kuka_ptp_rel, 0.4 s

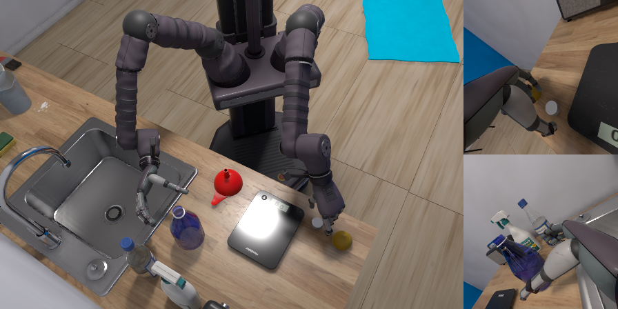R joints 31 27 -18 107 128 55 -79, 639 -448 109, 81 54 -23, 56 -82 6, 114, tips 15 -25 137, 21 109 140, 4 110 141, -13 110 136, -28 111 118. L joints -39 62 -26 71 -29 29 54, 773 -17 50, 0 0 -100, -99 -12 0, 50, tips 15 4 140, 15 -88 140, 7 -35 79, -9 -32 70, -23 -32 62. Torso joints 538. Camera 1186 -292 1109, -56 6 -83, 23 97 -9

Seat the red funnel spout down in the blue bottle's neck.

R: PTP_REL {A1 -0.25, A2 -8.43, A3 -1.66, A4 -3.08, A5 -23.15, A6 10.30, A7 -0.39}
L: PTP_REL {A1 -1.24, A2 -5.08, A3 -0.30, A4 1.31, A5 1.50, A6 3.24, A7 0.40}
L: GRIP(50.7)
